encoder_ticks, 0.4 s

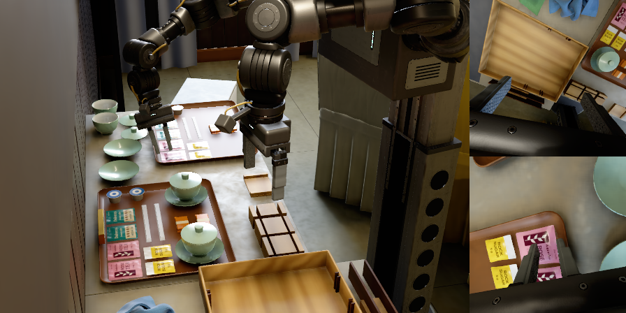R joints 69 41 -95 62 -65 18 35, 538 -344 35, -12 37 -92, 96 -20 -20, 28. L joints 124 38 -131 88 -73 27 134, 564 386 345, 0 0 -100, 0 -100 0, 110. Torso joints 806. Base. Camera 1005 1289 949, -34 -80 -49, -92 39 0
2838,2510,964,2753,1310,2253,2444,28,3460,2482,562,3050,1217,2352,3577,110,806,0,0,2048

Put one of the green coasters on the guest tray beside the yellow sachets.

2813,2566,1037,2758,1310,2295,2549,22,3460,2481,562,3049,1217,2353,3577,110,806,0,0,2048
